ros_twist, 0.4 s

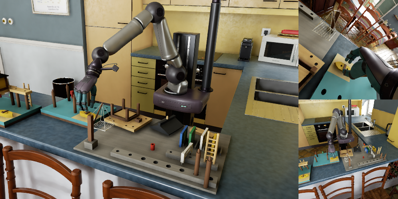R 539 -238 76, 1 -1 -100, 100 -4 1, 27, tips 15 25 124, 24 68 125, 6 68 126, -10 41 66, -21 39 60. Base. Camera 1315 393 496, -85 -37 -36, -41 91 3

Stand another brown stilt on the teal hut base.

twist: {linear: {x: 0.025, y: 0.211, z: 0.111}, angular: {x: 0.00, y: 0.01, z: 0.01}}
gripper: {position: 0.017}
thumb: {thumb_x: 0.001, thumb_y: 0.020, thumb_z: -0.006}
index: {index_x: -0.001, index_y: -0.010, index_z: -0.003}
middle: {middle_x: 0.000, middle_y: -0.013, middle_z: -0.005}
ring: {ring_x: 0.000, ring_y: 0.000, ring_z: -0.006}
little: {little_x: -0.001, little_y: 0.000, little_z: -0.007}
cmd_vel: {linear: {x: 0.000, y: 0.000}, angular: {z: 0.000}}
